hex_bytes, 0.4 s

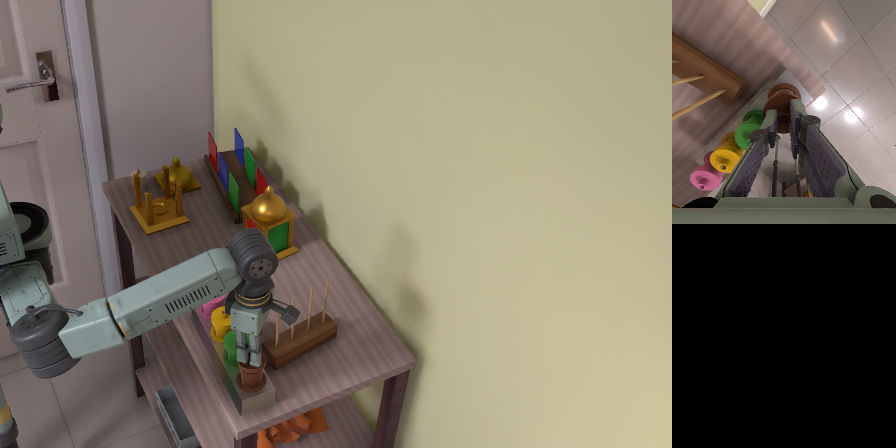R -65 1156 991, 0 100 0, -28 0 -96, 14. Base. Camera 1288, 5 64 76, 100 -8 0

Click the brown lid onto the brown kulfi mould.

7FC7F78B0800800800FFD800800800
